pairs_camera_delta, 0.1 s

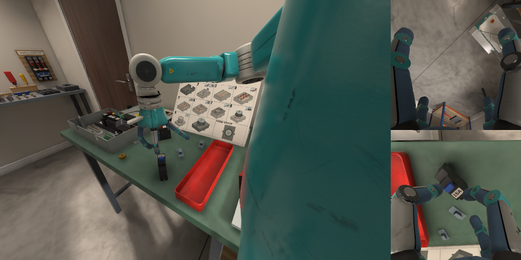R -119 45 409, -1 87 50, -24 -49 84, 57, tips 0 -32 123, 21 0 123, 0 38 123, -97 0 108. L -470 -34 -101, 0 87 50, 50 -43 75, 126, tips 0 73 123, 73 0 123, 0 -73 123, -73 0 123. Base. Head -60 30. Camera 368, 0 -87 -50

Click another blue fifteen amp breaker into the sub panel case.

R: position x=-2 y=+0 z=+1 rotation rx=-0.1 ry=+0.1 rz=-0.1 grip=-1 index index_x=+0 index_y=+0 index_z=+0 middle middle_x=+0 middle_y=+0 middle_z=+0 ring ring_x=-2 ring_y=+0 ring_z=-2 | L: position x=-3 y=+0 z=+2 rotation rx=-0.1 ry=+0.1 rz=-0.1 | base forward=-5 left=+0 turn_left=+0.0 | head pan=+0.1 tilt=+0.0
